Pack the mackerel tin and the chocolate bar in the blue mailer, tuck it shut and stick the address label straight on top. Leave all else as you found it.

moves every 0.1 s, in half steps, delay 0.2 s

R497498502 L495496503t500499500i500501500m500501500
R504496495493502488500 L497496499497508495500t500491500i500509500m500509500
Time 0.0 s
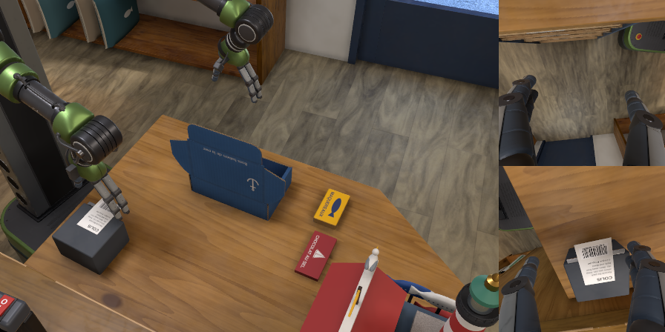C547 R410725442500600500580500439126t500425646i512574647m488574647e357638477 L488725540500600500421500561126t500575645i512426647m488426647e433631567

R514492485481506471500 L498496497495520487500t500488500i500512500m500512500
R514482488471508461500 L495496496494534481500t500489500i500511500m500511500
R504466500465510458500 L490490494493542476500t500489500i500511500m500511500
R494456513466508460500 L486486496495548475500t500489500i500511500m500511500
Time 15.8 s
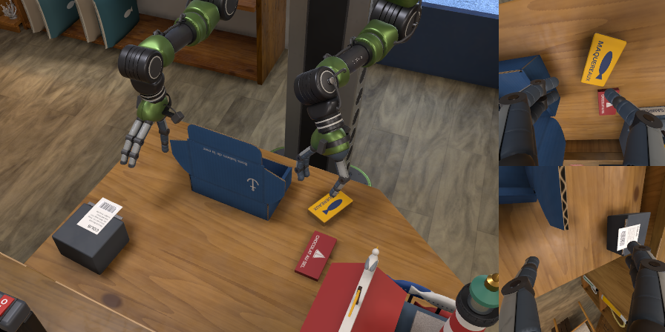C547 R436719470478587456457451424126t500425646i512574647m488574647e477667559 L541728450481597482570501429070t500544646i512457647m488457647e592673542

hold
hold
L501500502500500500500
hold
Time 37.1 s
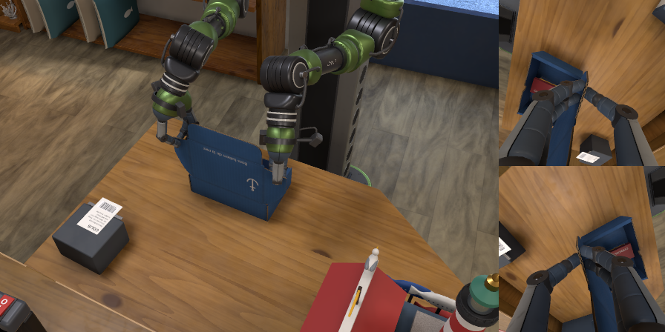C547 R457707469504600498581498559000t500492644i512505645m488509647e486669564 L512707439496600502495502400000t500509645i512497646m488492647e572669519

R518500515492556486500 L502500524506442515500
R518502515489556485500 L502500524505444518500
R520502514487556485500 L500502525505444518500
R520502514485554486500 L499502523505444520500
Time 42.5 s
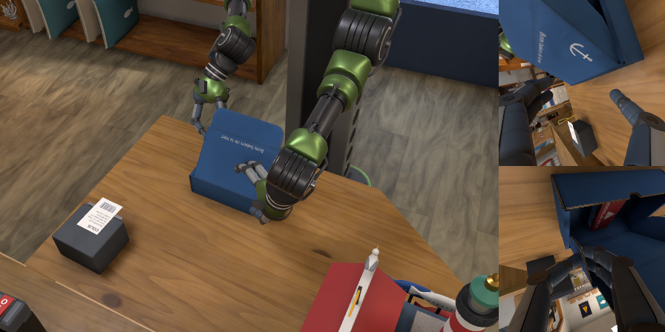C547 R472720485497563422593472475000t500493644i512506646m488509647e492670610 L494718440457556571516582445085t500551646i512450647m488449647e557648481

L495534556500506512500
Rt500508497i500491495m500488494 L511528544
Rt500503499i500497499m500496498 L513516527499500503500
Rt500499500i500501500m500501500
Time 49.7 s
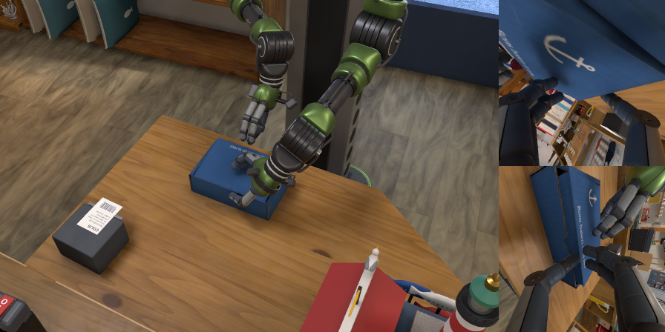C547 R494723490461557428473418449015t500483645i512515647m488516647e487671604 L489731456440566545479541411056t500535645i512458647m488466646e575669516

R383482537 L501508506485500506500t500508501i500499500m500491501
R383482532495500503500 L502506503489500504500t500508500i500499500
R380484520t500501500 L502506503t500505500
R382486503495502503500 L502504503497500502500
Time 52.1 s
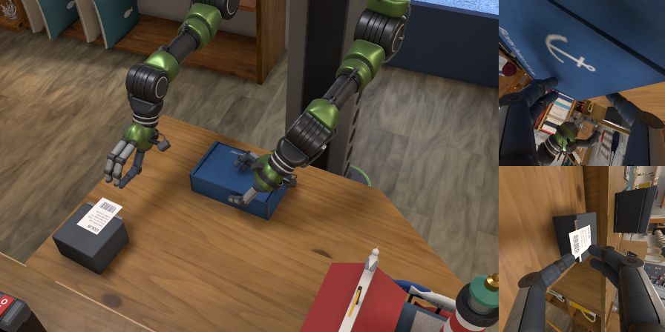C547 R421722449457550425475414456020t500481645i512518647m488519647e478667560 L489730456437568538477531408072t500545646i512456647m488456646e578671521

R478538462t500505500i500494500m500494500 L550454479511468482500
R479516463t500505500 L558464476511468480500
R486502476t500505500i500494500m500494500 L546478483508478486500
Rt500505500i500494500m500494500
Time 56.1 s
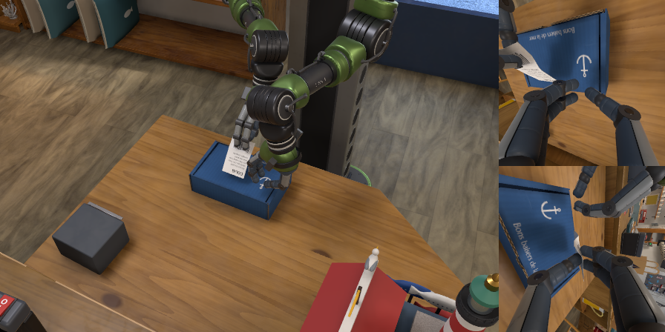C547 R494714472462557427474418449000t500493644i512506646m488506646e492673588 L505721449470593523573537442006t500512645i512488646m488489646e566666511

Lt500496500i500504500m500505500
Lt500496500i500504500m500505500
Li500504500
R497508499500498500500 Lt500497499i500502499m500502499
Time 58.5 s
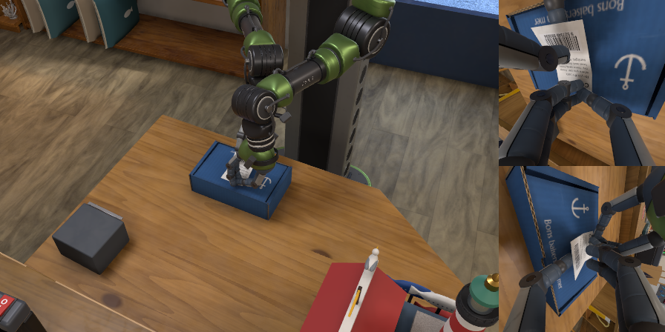C547 R495726474469564430474423441016t500481645i512515647m488514646e492673588 L490730456459590513572541444000t500501643i512494646m488496646e565667516

hold
R503498510t500501499
R503498510t500502499
R503498510
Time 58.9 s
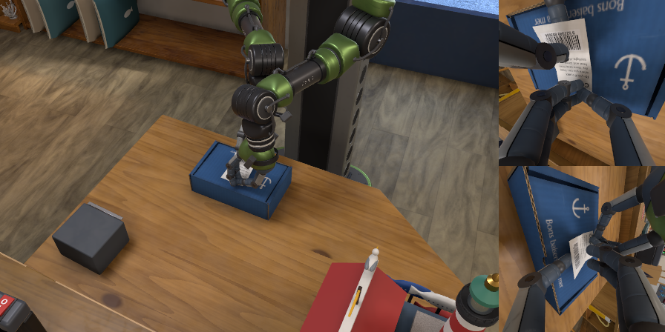C547 R495726475469564430474423442017t500480646i512515647m488514646e491673588 L490730456459590513572541444000t500501643i512494646m488496646e565667516

Rt500502499
Rt500502499
R502498508
Rt500502499
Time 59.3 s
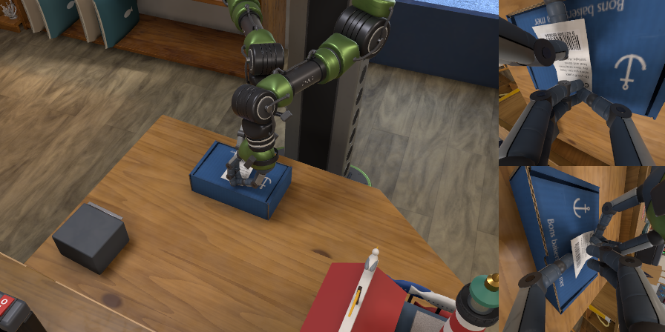C547 R495726476469564430474423442016t500481645i512515647m488514646e491673589 L490730456459590513572541444000t500501643i512494646m488496646e565667516

Rt500502500
hold
R503498505
hold
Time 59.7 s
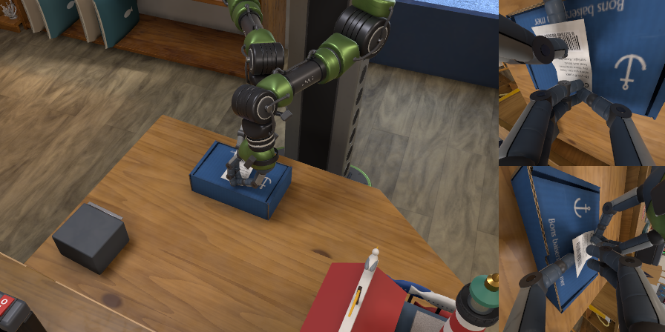C547 R495726476469564430474423441014t500483645i512515647m488514646e491673589 L490730456459590513572541444000t500501643i512494646m488496646e565667516

hold
hold
hold
R501500502
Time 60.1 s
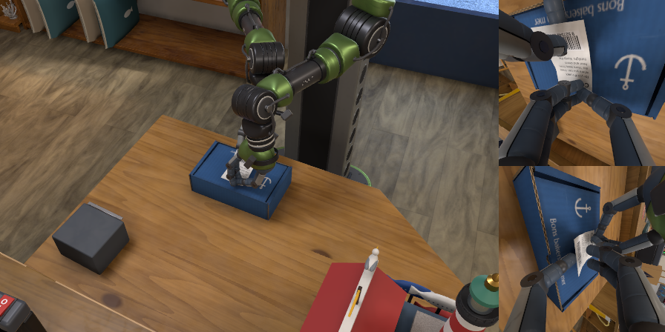C547 R496726476469564430474423441014t500484645i512515647m488514646e491673589 L490730456459590513572541444000t500501643i512494646m488496646e565667516

hold
hold
hold
hold
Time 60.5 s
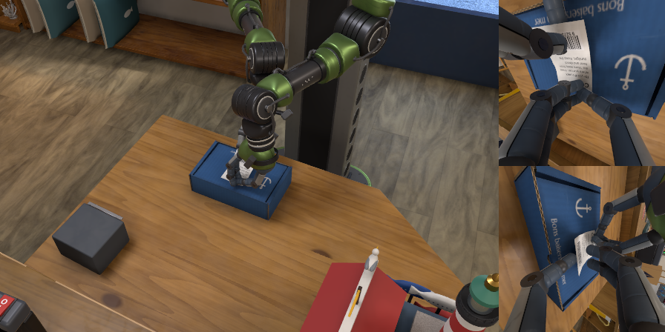C547 R496726477469564430474423441014t500484645i512515647m488514646e491673589 L490730456459590513572541444000t500501643i512494646m488496646e565667516

R500500500
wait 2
R511498519497502502500
R525498541493504504500
R543502568490508506500
R551512582489508504500 L502510503496500498500
R539544565490508503500 L502506503488498491500
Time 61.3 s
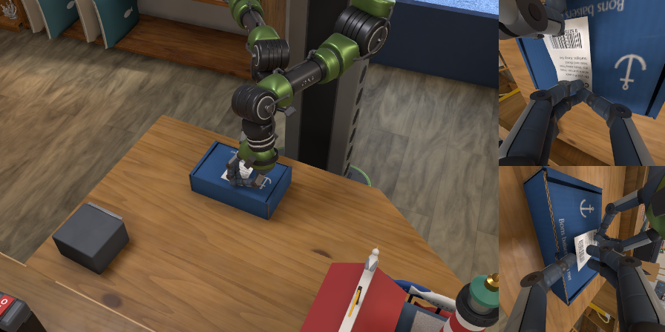C547 R500726483465561429474421445014t500484645i512515647m488514646e490673595 L490730456459590513572541444000t500501643i512494646m488496646e565667516

R519574533 L501502506478498485500
R501572497 L501502511469496481500
R490550478 L505502513469496481500
R490522478 L512504521476498486500t500495497
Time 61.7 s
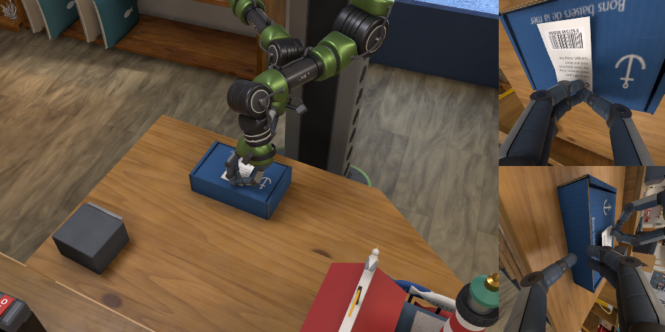C547 R504736490462557428473418449014t500484645i512515647m488514646e487672599 L490730457465594502575529441000t500502644i512495646m488496646e565668518

R496508489 L519506529
L522508536
L523508540
L523508540
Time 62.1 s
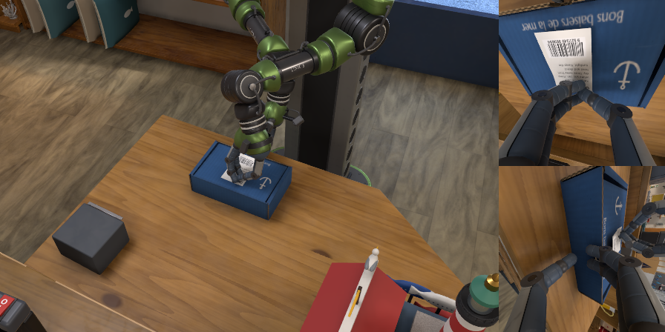C547 R503739487462558428473418449013t500484645i512514646m488514646e488672596 L492729460470595491577519439000t500503644i512497645m488497646e567669523

L523508540m500506497
L521508537t500499500i500500501m500502499
L520508535t500500501m500501500
L516506523i500499501
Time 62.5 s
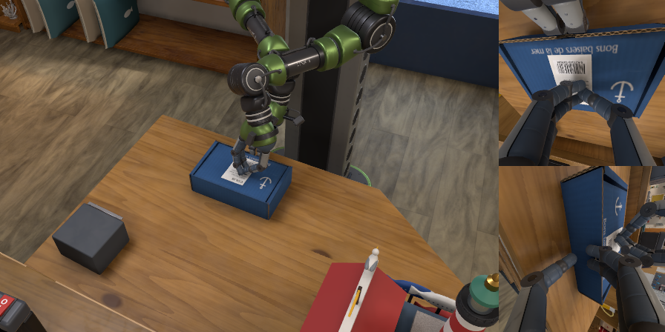C547 R503739487462558428473418449013t500484645i512514646m488514646e488672596 L495730467470595491577519439000t500503644i512497645m488497646e572671527

Lt500500499m500501499
Lt500498499i500501500m500502499
Lt500494497i500505499m500506497
R501500502498500501500 Lt500492497i500506498m500507497
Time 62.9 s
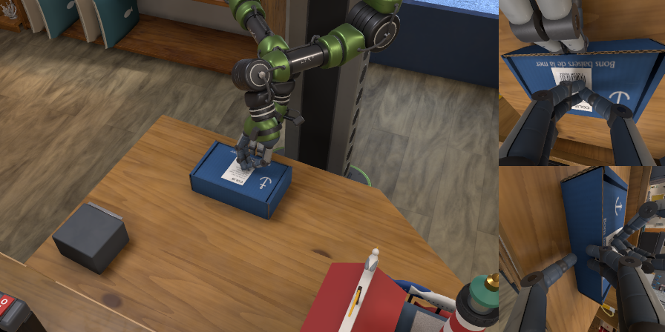C547 R503739487462558428473418449013t500484645i512514646m488514646e488672596 L496730469470595491577519439000t500504644i512496645m488496646e574671528

hold
Lt500493497
L505506504
L508506509t500494497
L510506517t500496498i500503499m500504498
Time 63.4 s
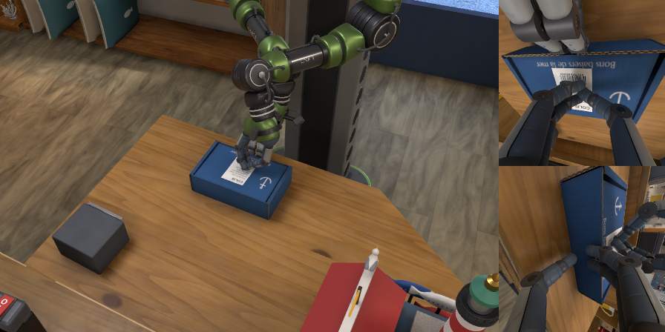C547 R503739487462557427473418449013t500484645i512514646m488514646e488672597 L496730469470595492577519439000t500502644i512497645m488497646e574671528

L512506521t500501500i500500501m500501500
R500496504t500496500i500506500m500505500 L512504521
R499488519t500492500i500509500m500509500 L512486516t500505500i500495501m500496500
R495478535 L514464508502500499500t500514501i500486502m500487500
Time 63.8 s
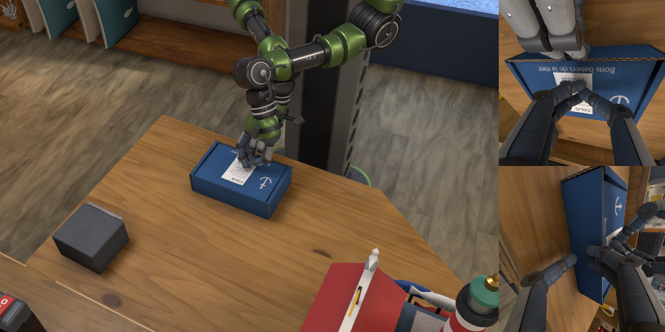C547 R503739487462557427474418449014t500483645i512515646m488515646e488672597 L498730472470595491577519439000t500504644i512497645m488496647e576672530

R477462548500496500500 L534442495503500498500t500520501i500481501m500483500
R455446551500494500500 L562436483506502494500m500483501
R433432547500492500500 L586442474508502491500i500490500m500489500
R423428539500492500500 L600448469508502491500t500503500i500496500m500495500
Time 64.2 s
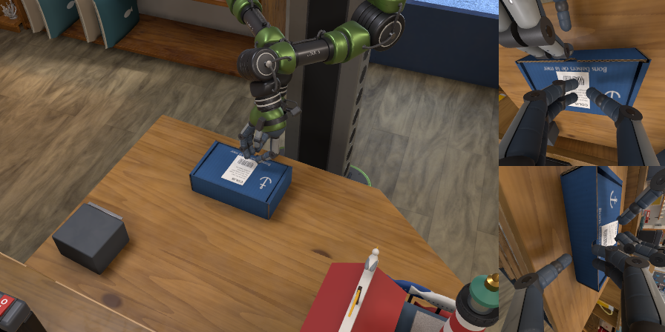C547 R499733495464558427474418449030t500476645i512523646m488523646e485671606 L503722471472596494577519439022t500521645i512481647m488482647e579672531

R420428534500490500500 L600454466508502491500
R427434530499490503500 L597458468508504491500
R440446525499492503500 L579466473507502492500
R456460520 L559476483506502494500
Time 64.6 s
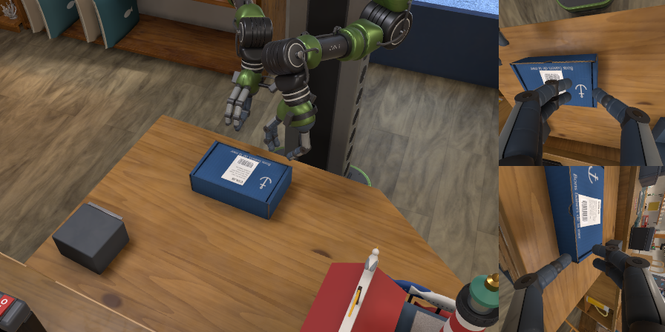C547 R485720501469558425477419447030t500476645i512523646m488523646e487668619 L521713465477597500577518439030t500524645i512477647m488477647e584672532

R475478512 L534486490
R490490506498500501500 L514492497501500497500
hold
hold
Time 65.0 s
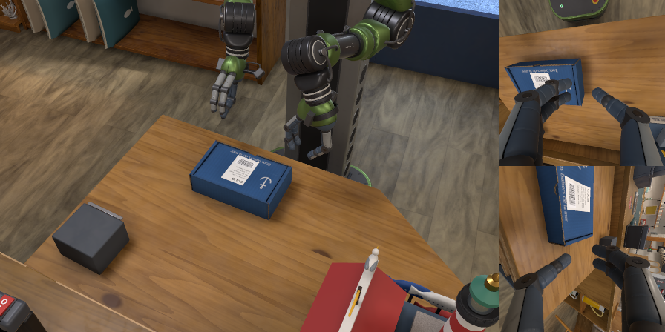C547 R479715504470558424479418446030t500476645i512523646m488523646e491666623 L529710462479598503577518438030t500524645i512477647m488477647e585673533

hold
hold
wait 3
L501500502
hold
